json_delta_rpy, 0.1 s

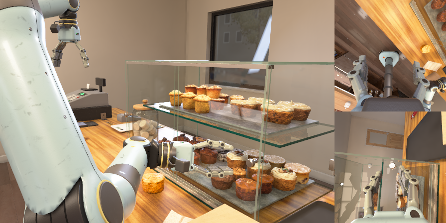R 346 -588 210, 27 -96 -9, -19 4 -98, 44. L 629 -3 422, 0 0 -100, 0 -100 0, 104. Camera -291 -551 453, 96 18 -19, 19 -98 1

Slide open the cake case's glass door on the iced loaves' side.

{"right": {"position": {"x": 2.6, "y": -10.2, "z": -2.3}, "grip": 0.40}}
